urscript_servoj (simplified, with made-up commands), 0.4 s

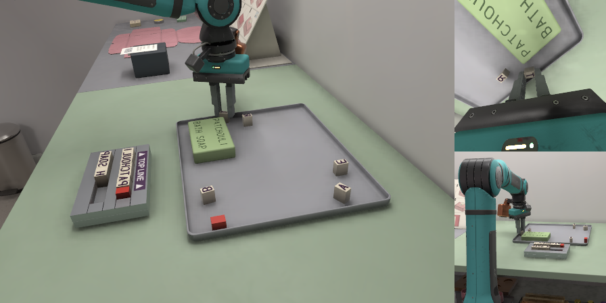R joints -19 8 99 0 73 -56, 687 222 30, 0 0 -100, -97 26 0, 19. Camera 769 -464 349, -10 85 -52, 99 7 -8
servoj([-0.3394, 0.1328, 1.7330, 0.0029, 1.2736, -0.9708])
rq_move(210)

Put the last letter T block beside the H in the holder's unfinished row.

servoj([-0.3399, 0.1275, 1.7092, 0.0025, 1.3035, -0.9702])
rq_move(255)
